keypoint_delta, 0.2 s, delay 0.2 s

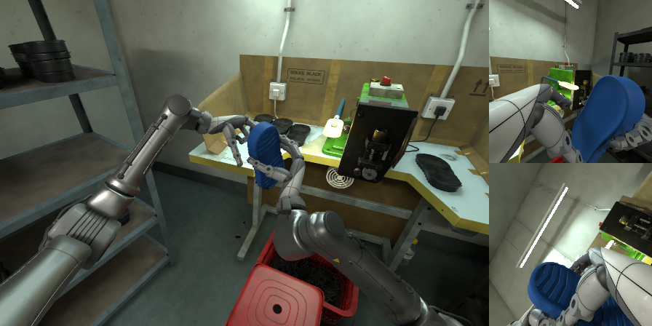R 60 279 509, -63 -27 73, 77 -31 56, 80, tips 10 -3 135, 25 93 136, 7 94 135, -11 96 131. L 29 310 563, 63 70 -34, -69 30 -65, 104, tips 9 10 133, 25 -111 135, 7 -113 135, -11 -43 71. Base. Head 0 32. Camera 1278, 0 54 84, 100 0 0

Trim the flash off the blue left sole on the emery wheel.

R501499501511496507487505490t492527501i500482499m500491499r500494500 L503502498499500499499500500t500501500i500499499m500501501r500500499
